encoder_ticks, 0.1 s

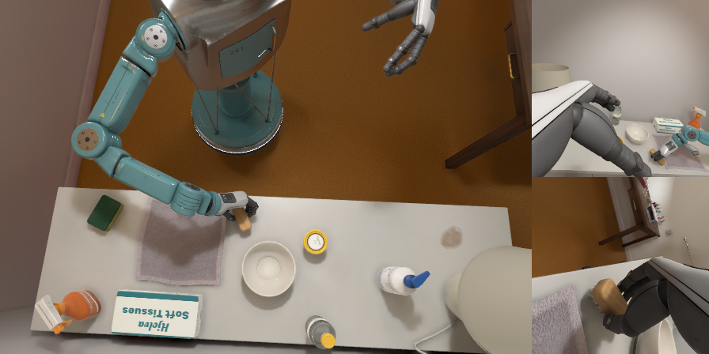R joints 75 67 -65 99 99 -53 -65, 567 -302 837, 37 -6 -93, 17 99 0, 31, tips 15 23 124, 22 69 125, 4 69 125. L joints 101 34 -26 95 95 -83 57, 509 103 1260, -16 -79 -59, -93 32 -18, 96, tips 15 12 123, 21 -106 124, 4 -106 125. Torso joints 187. Camera 741 -331 1893, -21 14 -97, 57 82 0
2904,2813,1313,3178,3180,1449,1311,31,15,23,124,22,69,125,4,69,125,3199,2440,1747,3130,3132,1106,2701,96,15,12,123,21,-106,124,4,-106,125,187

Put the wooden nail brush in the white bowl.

2941,2818,1335,3190,3189,1400,1338,16,17,41,119,21,56,121,4,64,123,3199,2440,1747,3130,3132,1106,2701,96,15,12,123,21,-106,124,4,-106,125,187
